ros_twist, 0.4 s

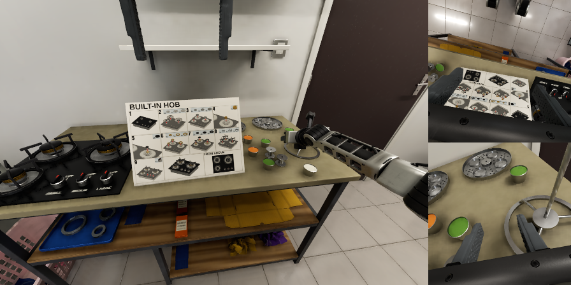R 702 -445 73, 82 -17 -54, -20 -98 0, 54. L 403 -5 434, 0 0 -100, 0 100 0, 110. Base. Camera 129 -13 442, 84 -12 -53, -14 -99 0

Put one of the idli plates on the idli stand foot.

right_twist: {linear: {x: 0.000, y: 0.002, z: 0.000}, angular: {x: 0.00, y: 0.00, z: 0.00}}
right_gripper: {position: 0.054}
left_twist: {linear: {x: 0.000, y: 0.000, z: 0.000}, angular: {x: 0.00, y: 0.00, z: 0.00}}
left_gripper: {position: 0.110}
cmd_vel: {linear: {x: 0.129, y: 0.004}, angular: {z: 0.153}}
